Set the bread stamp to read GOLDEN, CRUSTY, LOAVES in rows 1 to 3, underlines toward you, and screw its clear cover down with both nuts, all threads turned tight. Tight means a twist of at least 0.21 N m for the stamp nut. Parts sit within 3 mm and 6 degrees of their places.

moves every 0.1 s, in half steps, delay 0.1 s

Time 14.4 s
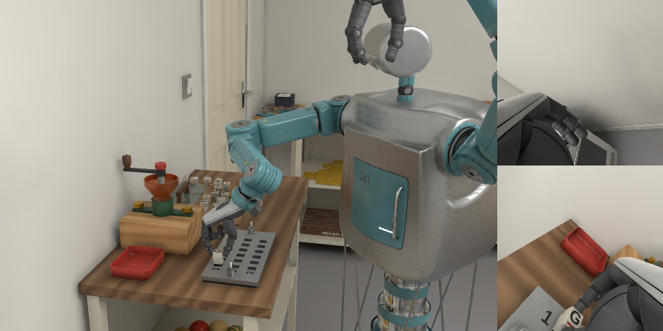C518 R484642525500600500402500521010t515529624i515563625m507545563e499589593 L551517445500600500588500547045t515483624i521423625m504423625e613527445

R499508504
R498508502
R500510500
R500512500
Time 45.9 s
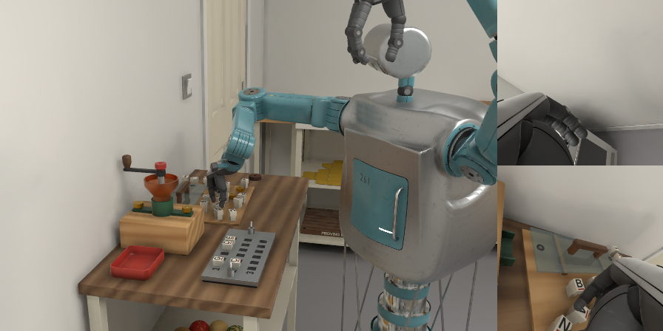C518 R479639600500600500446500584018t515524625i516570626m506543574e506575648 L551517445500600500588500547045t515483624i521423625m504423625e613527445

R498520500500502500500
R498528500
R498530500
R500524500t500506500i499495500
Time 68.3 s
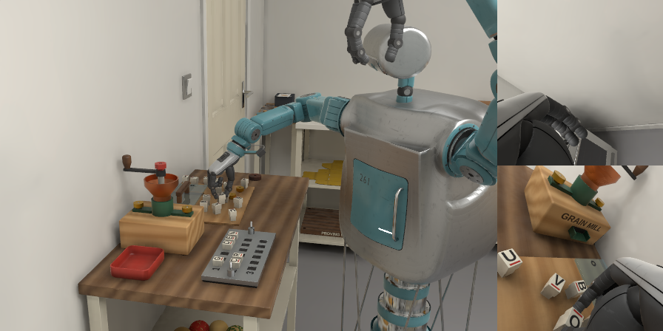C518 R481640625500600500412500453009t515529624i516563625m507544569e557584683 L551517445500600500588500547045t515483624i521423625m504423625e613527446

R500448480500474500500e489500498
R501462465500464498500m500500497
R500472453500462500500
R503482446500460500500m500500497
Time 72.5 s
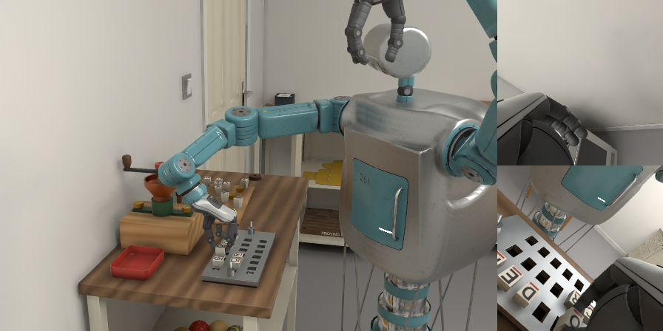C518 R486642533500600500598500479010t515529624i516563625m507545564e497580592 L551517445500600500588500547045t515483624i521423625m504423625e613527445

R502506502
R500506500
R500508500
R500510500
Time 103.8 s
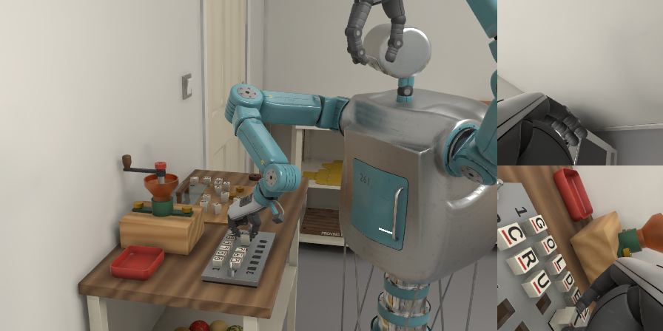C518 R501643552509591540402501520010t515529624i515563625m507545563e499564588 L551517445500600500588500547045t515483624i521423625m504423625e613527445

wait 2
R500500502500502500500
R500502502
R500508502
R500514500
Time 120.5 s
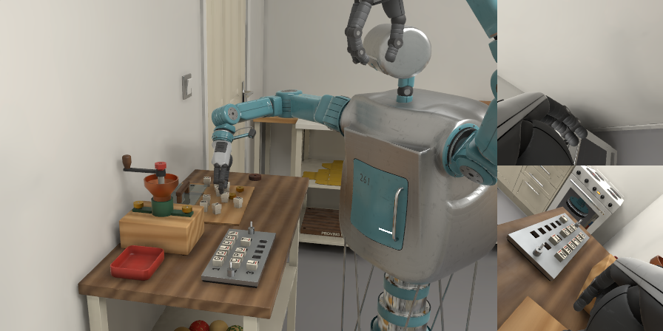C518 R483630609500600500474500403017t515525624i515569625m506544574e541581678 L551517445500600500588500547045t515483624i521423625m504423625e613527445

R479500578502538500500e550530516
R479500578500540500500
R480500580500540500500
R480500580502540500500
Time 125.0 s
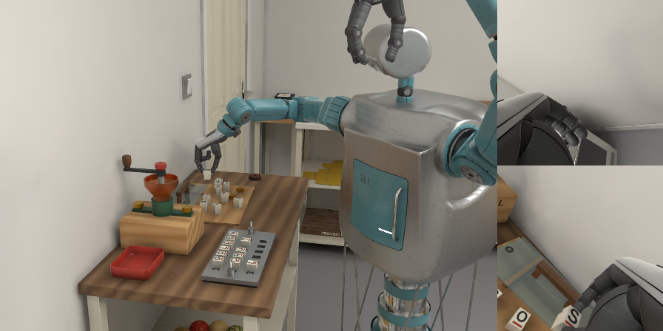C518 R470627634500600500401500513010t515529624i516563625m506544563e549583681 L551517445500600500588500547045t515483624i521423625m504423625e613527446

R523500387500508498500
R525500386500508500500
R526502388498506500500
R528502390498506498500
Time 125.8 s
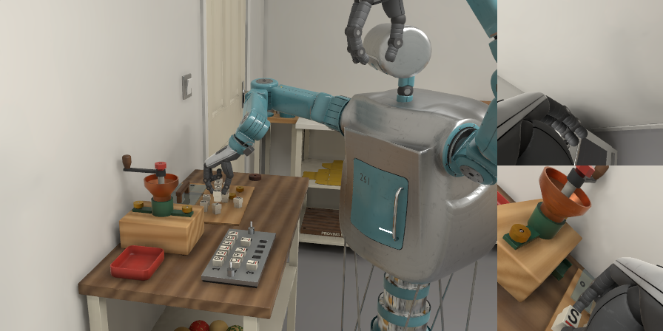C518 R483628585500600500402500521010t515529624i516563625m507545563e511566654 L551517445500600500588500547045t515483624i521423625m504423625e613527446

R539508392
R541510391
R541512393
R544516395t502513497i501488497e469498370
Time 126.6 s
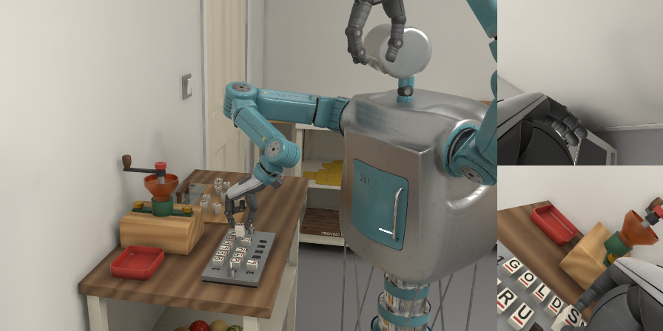C518 R499637547500600501402500521010t516530624i515564626m507545563e496567605 L551517445500600500588500547045t515483624i521423625m504423625e613527446

R503536493
hold
hold
R500500500
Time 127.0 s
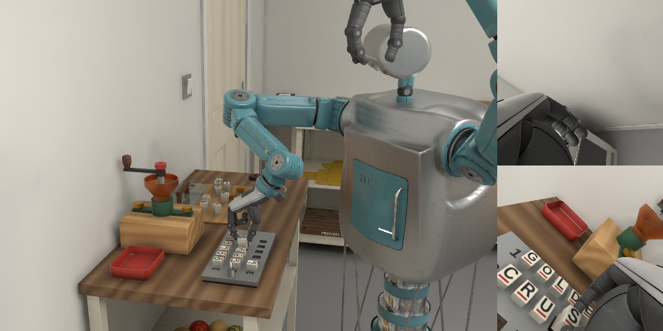C518 R499642546500600500402500521010t516530624i515564626m507545563e496570604 L551517445500600500588500547045t515483624i521423625m504423625e613527446

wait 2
R502504500498496502500
R502506500499494504500
R502512500
R500514500
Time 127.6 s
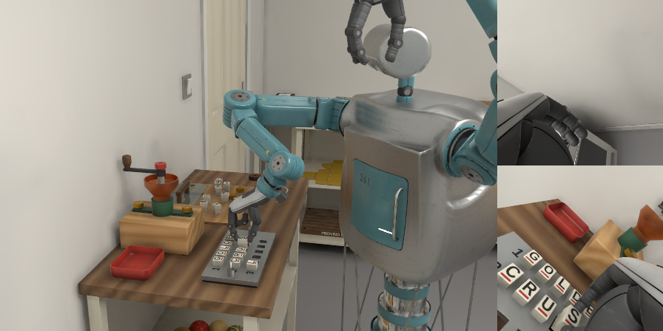C518 R499643546498600500402498518010t516530624i515564626m507545563e496571603 L551517445500600500588500547045t515483624i521423625m504423625e613527446

R500510500
R500504500
Rt500511497i502487496
hold
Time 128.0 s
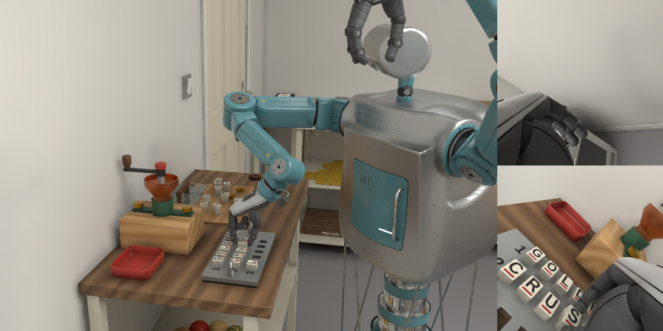C518 R499645546498600500402498518010t516530624i515564626m507545563e496572603 L551517445500600500588500547045t515483624i521423625m504423625e613527446

hold
R500508500
R500514500
R500514500
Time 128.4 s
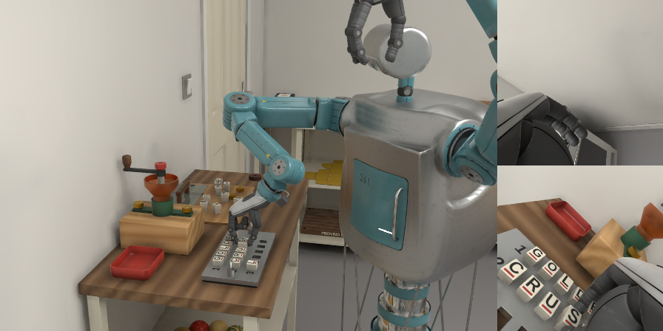C518 R499646546498600500402498518010t516530624i515563625m507545563e496573603 L551517445500600500588500547045t515483624i521423625m504423625e613527446

R500508500t500509498i501490497
R500504500t500503499i500497499
Rt500499500i500501500
Rt500499500i500501500
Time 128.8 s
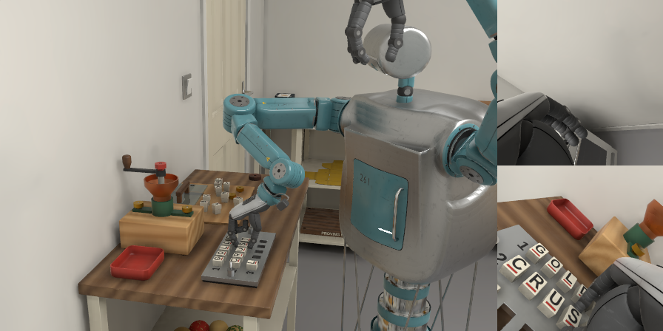C518 R499647546498600500402498518013t516528624i515565626m507545563e496573603 L551517445500600500588500547045t515483624i521423625m504423625e613527446

Rt500498500i500502500
R500500500t500498500i500502500
R502496500t500496500i500503500
R502490500t500498500
R500484500i500502500m500499503
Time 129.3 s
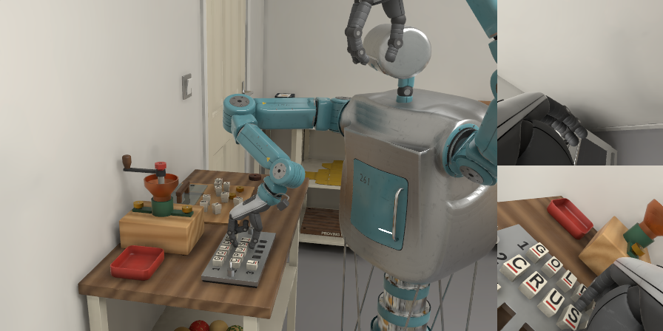C518 R500647546498600500402498518017t515525624i515568626m507545563e496573603 L551517445500600500588500547045t515483624i521423625m504423625e613527446

R498472500500498500500m500499507e502476502
R497460505500492500500m500498507
R490444519500480500500t500499500
R479434539500470500500m500499503
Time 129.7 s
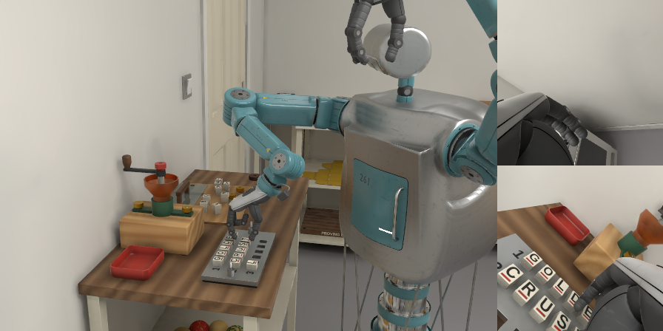C518 R499638548498600499401498511016t515525624i515569626m507543570e496567608 L551517445500600500588500547045t515483624i521423625m504423625e613527445

R468440564500464500500m500500502
R463454585500462500500m500500502
R463468596500462500500m500501502e553494667
R466476601502462500500
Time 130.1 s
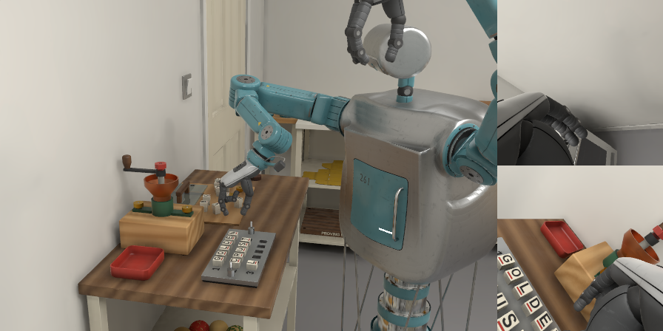C518 R491628564498600499401498484017t515524624i515569626m507543572e503562638 L551517446500600500588500547045t515483624i521423625m504423625e613527445

R468482603502462500500m500501502
R471486606500462500500
R475490607500462500500
R475492607502462500500
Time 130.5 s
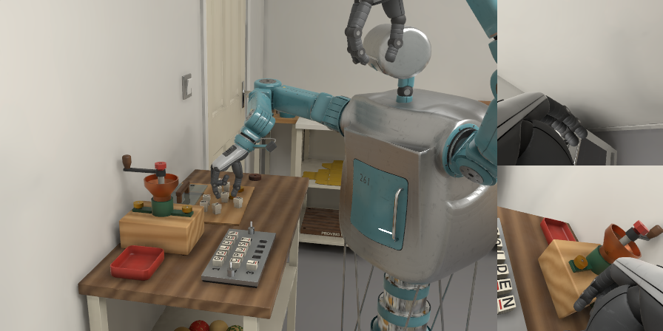C518 R486625586499600499409499458017t515524624i515569626m507543574e525572669 L551517446500600500588500547045t515483624i521423625m504423625e613527446

R478494609502462500500
R482498610502462500500
R486500611502462502500e588550531
R488500611502462502500e572542520
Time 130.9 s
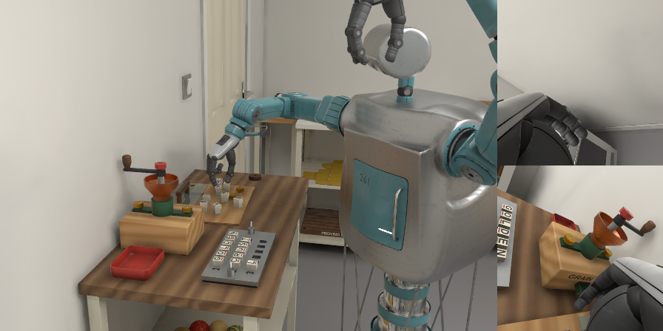C518 R481624612500600499426499433017t515524624i515569626m507543574e547584680 L551517446500600500588500547045t515483624i521423625m504423625e613527446

R492502608502462500500e553532511
R496504609502462500500e540524506
R498506609502460500500e525516503
R502510608502460500500e515510501
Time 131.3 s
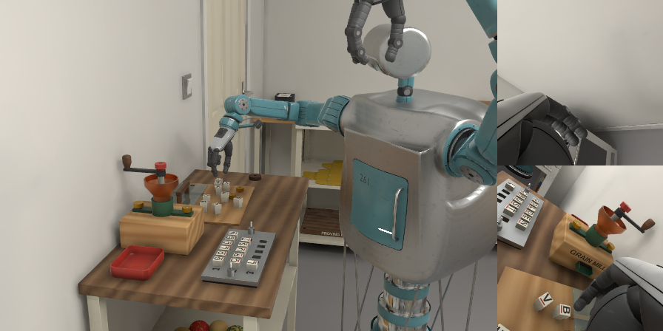C518 R481625632500600499444499417017t515524624i515569626m507543574e556590682 L551517445500600500588500547045t515483624i521423625m504423625e613527446

R504518607502462502500e504508499
R507526605502462502500e496502499
R513538593502460500500e491502498
R513546575504460499500
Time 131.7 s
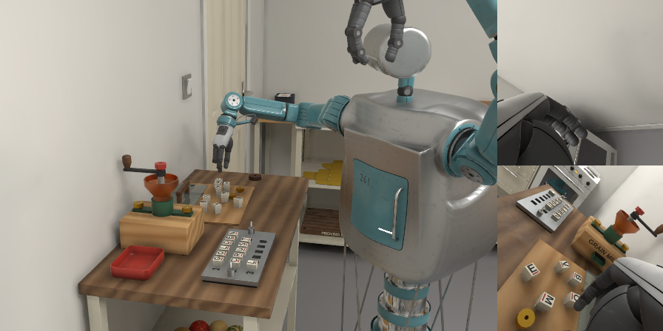C518 R483631656500600498473498404017t515524624i515569626m507543574e556591681 L551517446500600500588500547045t515483624i521423625m504423625e613527445

R508550549504462499500
R503546526502464502500
R502528510502478502500
R502510502502492500500
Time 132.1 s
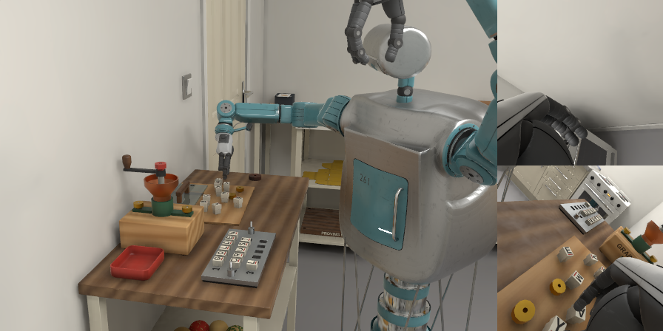C518 R484639661500600499492499400017t515524624i515569626m507543574e552590681 L551517445500600500588500547045t515483624i521423625m504423625e613527446

hold
hold
hold
R500512500
R500526502
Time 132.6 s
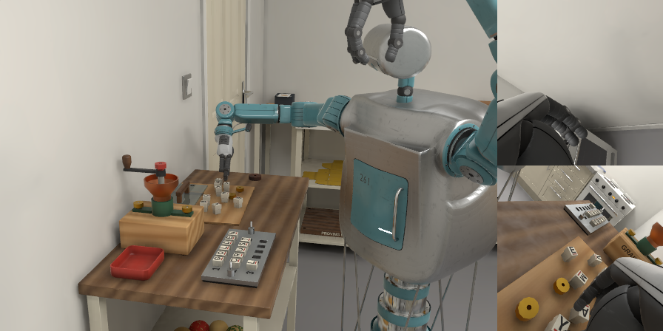C518 R484640661500600500493500400017t515524624i515569626m507543574e552590681 L551517445500600500588500547045t515483624i521423625m504423625e613527446

R500530502
R500528500t500502500i500496500
R500520500t500504500i500494500
R500512500i500494500
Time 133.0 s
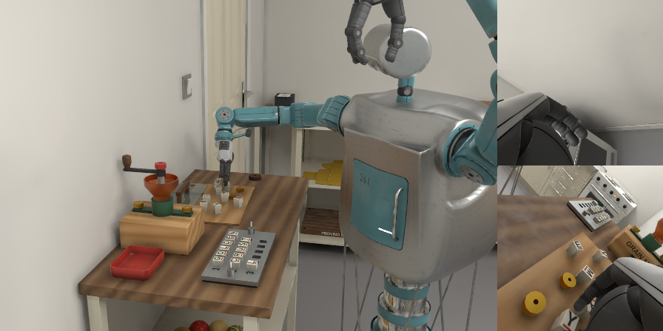C518 R484645661500600500493500400016t515525624i515567626m507543574e551590681 L551517445500600500588500547045t515483624i521423625m504423625e613527446

Rt500504500i501494500
Rt500499500i500498499
Rt500504499i501494498m500500499
Rt500510498i501490497m500500497
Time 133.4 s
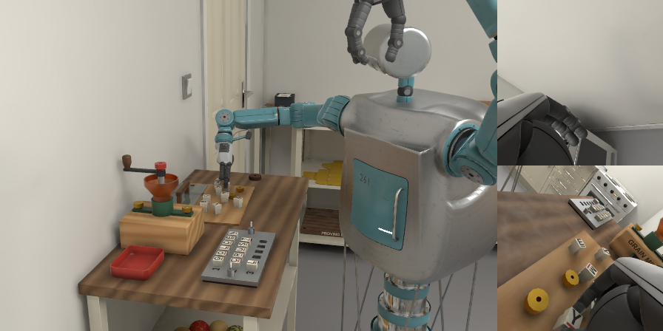C518 R484646661500600500493500400012t515527624i515563625m507544574e551590681 L551517445500600500588500547045t515483624i521423625m504423625e613527446

Rt501514497i502488497
R500490500m500500497
R500470500t501513496i502487496m500500497
R496448493500506500500m500500497
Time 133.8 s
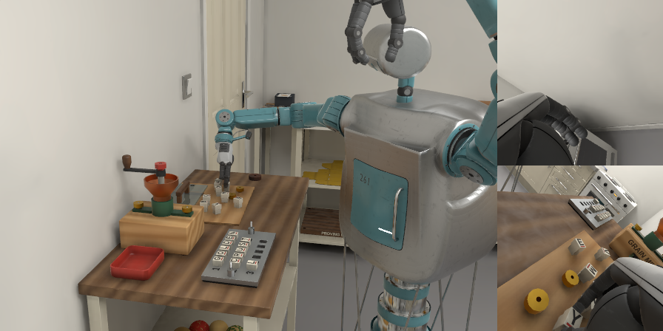C518 R484643661500600500493500400010t515528624i516562626m507544570e552590681 L551517445500600500588500547045t515483624i521423625m504423625e613527446

R488432480500516500500m500500497e504500501
R479432459500526500500
R470444435500534500500m500500497
R468460417500538500500
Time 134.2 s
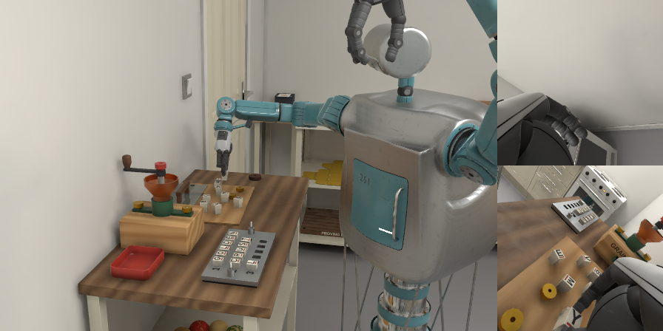C518 R480630653500600500476500403010t515529624i515562625m507544567e552589681 L551517446500600500588500547045t515483624i521423625m504423625e613527446

R471470408500540500500m500500497
R476476405498540500500
R484480401498540500500m500501498e485492497
R489482400498540500500e481490496
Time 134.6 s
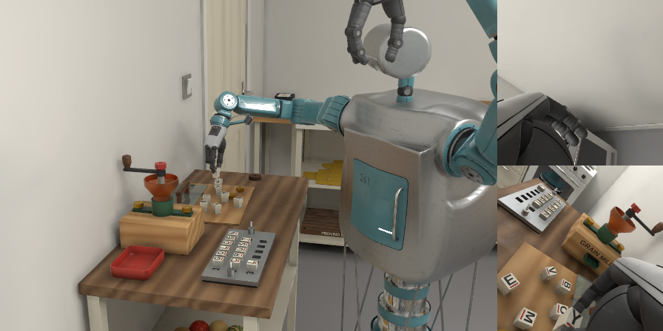C518 R475625633500600501449501414010t515529624i515562625m507544564e550586681 L551517445500600500588500547045t515483624i521423625m504423625e613527446

R497484398498540500500e474486493
R504486399498540500500e467482490
R510488400498540500500
R514490401498540500500
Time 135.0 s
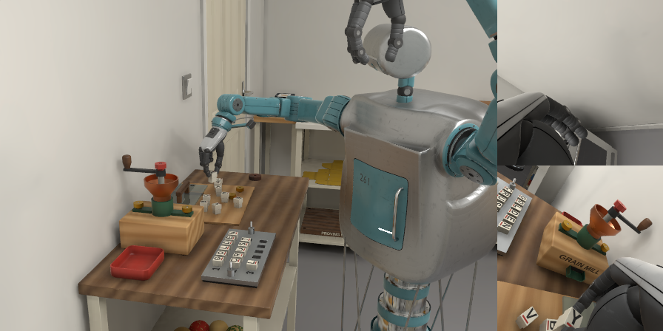C518 R475622614500600501429500429010t515529624i515562625m507545563e542582679 L551517446500600500588500547045t515483624i521423625m504423625e613527445

R520492402498540500500
R527494403498540498500
R533496403498542498500
R538500406498542500500
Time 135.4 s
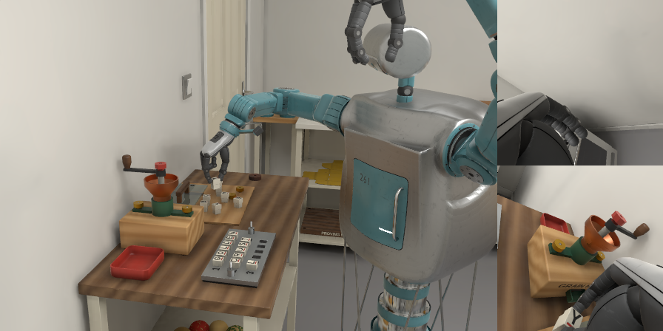C518 R480620591500600501410500456010t515529624i515562625m507545563e527573671 L551517446500600500588500547045t515483624i521423625m504423625e613527445

R542504409498540500500
R549510412498540498500e408444392
R554516417500542498500e412446371
R556528425500542500500e421462357
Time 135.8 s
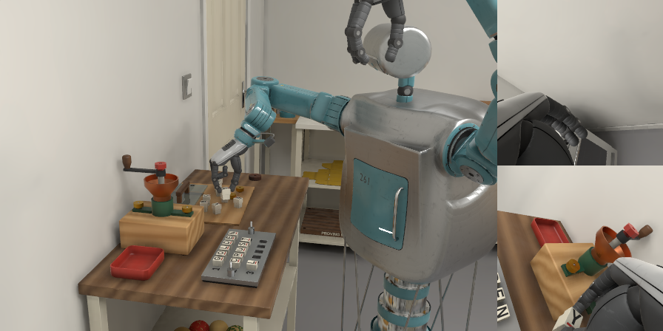C518 R491622572500600500401500483010t515529624i515562625m507545563e508562649 L551517446500600500588500547045t515483624i521423625m504423625e613527445

R558546433500540500500
R551558449498540500500
R536570468500540498500
R521570483500532498500
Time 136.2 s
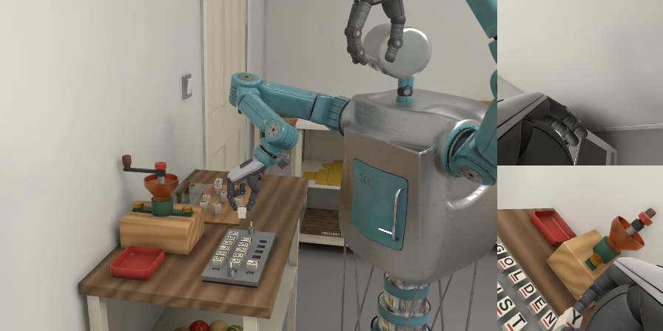C518 R501634561500600500401500512010t515529624i515562625m507545563e497564621 L551517445500600500588500547045t515483624i521423625m504423625e613527446

R509558494500518500500e490532459
R502538500500508500500e496518480
R500516500
hold
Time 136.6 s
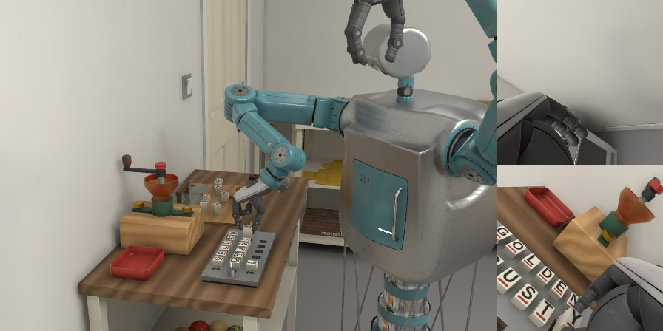C518 R502642561500600501402500521010t515529624i515562625m507545563e496569615 L551517445500600500588500547045t515483624i521423625m504423625e613527446

hold
hold
R500502498498500502500
R502506498498502502500
R502510500
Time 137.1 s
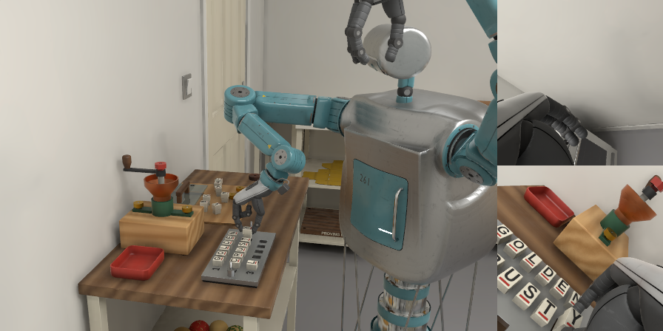C518 R502643560499600500402499522010t515529624i515562625m507545563e496569615 L551517445500600500588500547045t515483624i521423625m504423625e613527446

R500514500
R500510500
R500504500
Rt502513497m500500499
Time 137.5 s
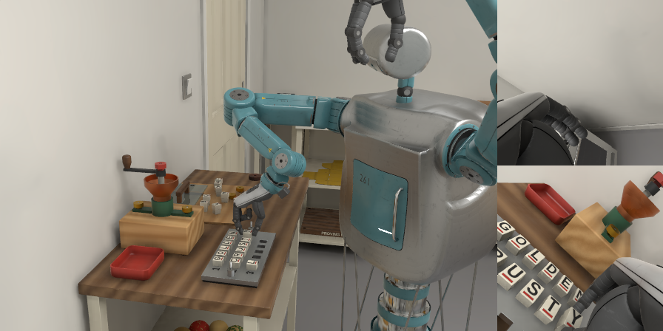C518 R502645560499600500402499522010t515529624i515562625m507545563e496571614 L551517445500600500588500547045t515483624i521423625m504423625e613527446

hold
hold
R500508500
R500516500
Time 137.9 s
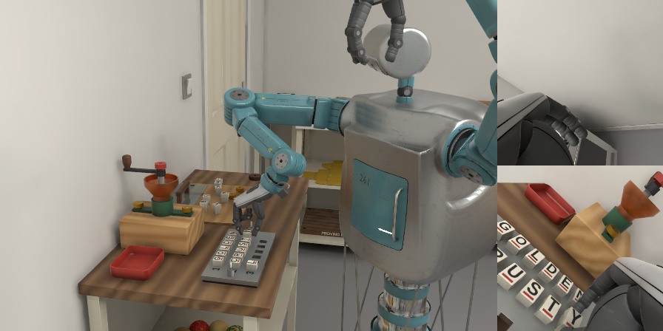C518 R502645560499600500402499522010t516529624i515562625m507545563e496571614 L551517445500600500588500547045t515483624i521423625m504423625e613527446

R500514500
R500508500t501510498i501490497
Rt500503499i500497499
Rt500499500i500501500
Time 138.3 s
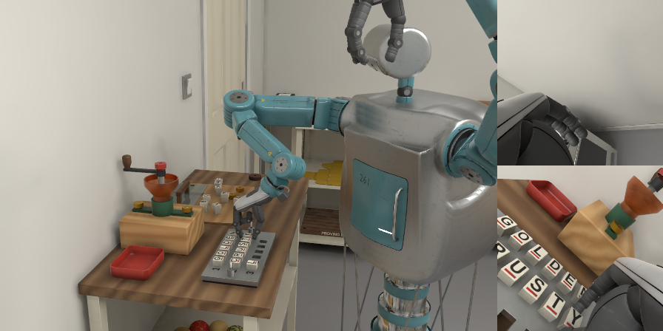C518 R502647560499600500402499522013t516527624i515564626m507545563e496572614 L551517445500600500588500547045t515483624i521423625m504423625e613527446

Rt500499500i500501500
Rt500498500i500501500
Rt500498500i500502500
R502498500t500496500i500504500
R502492500t500497500
R500484500t501500500
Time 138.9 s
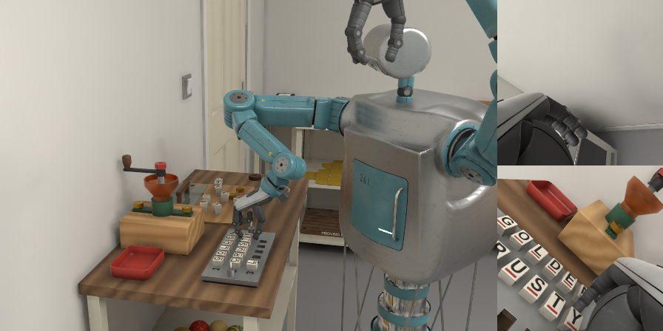C518 R502646560499600500402499522018t515523624i515568626m507545563e496572614 L551517445500600500588500547045t515483624i521423625m504423625e613527446

R500470500t500501500i500502500m500499502
R498456502500498500500m500499506
R491434506500496500500e508456527
R481418516500494500500m499500506e515444544
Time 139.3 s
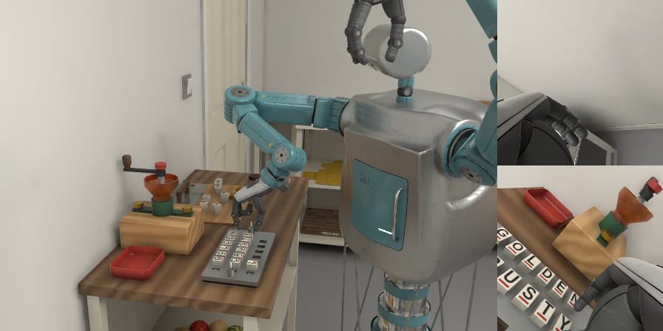C518 R502637561499600500402499521017t516524624i515569626m507544567e496567617 L551517445500600500588500547045t515483624i521423625m504423625e613527446

R464418534500494500500m499500506
R448432554500494500500
R435452569500494500500
R428472578500494500500m500500502
